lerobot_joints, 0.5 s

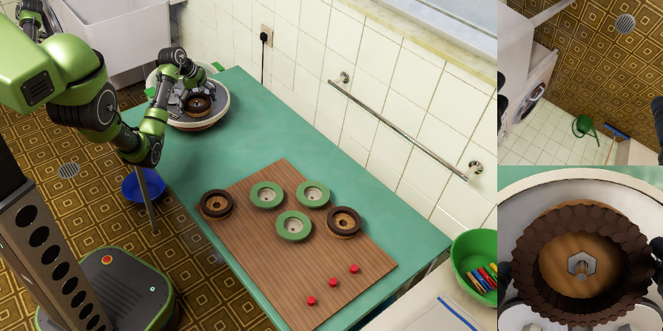R joints -18 23 96 -28 -89 -141, 620 -97 937, 0 0 -100, -88 48 0, 122, tips 0 -70 145, 12 69 147, -12 69 147. L joints 41 36 76 -30 -114 -46, 532 686 953, 33 34 -88, -94 6 -33, 126, tips 0 75 145, 12 -74 147, -12 -74 147. Torso joints 614. Base. Camera -372 -949 1981, 58 36 -73, 53 -85 0
{"right_j1.pos": -18.2, "right_j2.pos": 23.2, "right_j3.pos": 96.2, "right_j4.pos": -27.8, "right_j5.pos": -89.3, "right_j6.pos": -140.6, "right_grip.pos": 96, "right_thumb_x.pos": 0.0, "right_thumb_y.pos": -69.8, "right_thumb_z.pos": 145.3, "right_index_x.pos": 11.5, "right_index_y.pos": 68.8, "right_index_z.pos": 146.6, "right_middle_x.pos": -11.5, "right_middle_y.pos": 68.7, "right_middle_z.pos": 146.6, "left_j1.pos": 40.9, "left_j2.pos": 36.4, "left_j3.pos": 76.4, "left_j4.pos": -29.9, "left_j5.pos": -113.7, "left_j6.pos": -45.9, "left_grip.pos": 100, "left_thumb_x.pos": 0.0, "left_thumb_y.pos": 75.2, "left_thumb_z.pos": 145.4, "left_index_x.pos": 11.5, "left_index_y.pos": -74.1, "left_index_z.pos": 146.5, "left_middle_x.pos": -11.5, "left_middle_y.pos": -74.1, "left_middle_z.pos": 146.5, "t1.pos": 613.9, "forward.pos": 0.0, "left.pos": 0.0, "turn_left.pos": 0.0}

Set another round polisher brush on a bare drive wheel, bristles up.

{"right_j1.pos": -17.8, "right_j2.pos": 25.2, "right_j3.pos": 101.0, "right_j4.pos": -28.0, "right_j5.pos": -95.5, "right_j6.pos": -143.7, "right_grip.pos": 96, "right_thumb_x.pos": 0.0, "right_thumb_y.pos": -70.5, "right_thumb_z.pos": 145.3, "right_index_x.pos": 11.5, "right_index_y.pos": 69.2, "right_index_z.pos": 146.7, "right_middle_x.pos": -11.5, "right_middle_y.pos": 68.5, "right_middle_z.pos": 146.6, "left_j1.pos": 41.0, "left_j2.pos": 36.4, "left_j3.pos": 76.4, "left_j4.pos": -29.9, "left_j5.pos": -113.7, "left_j6.pos": -45.9, "left_grip.pos": 100, "left_thumb_x.pos": 0.0, "left_thumb_y.pos": 75.2, "left_thumb_z.pos": 145.4, "left_index_x.pos": 11.5, "left_index_y.pos": -74.1, "left_index_z.pos": 146.5, "left_middle_x.pos": -11.5, "left_middle_y.pos": -74.1, "left_middle_z.pos": 146.5, "t1.pos": 613.9, "forward.pos": 0.0, "left.pos": 0.1, "turn_left.pos": 0.0}
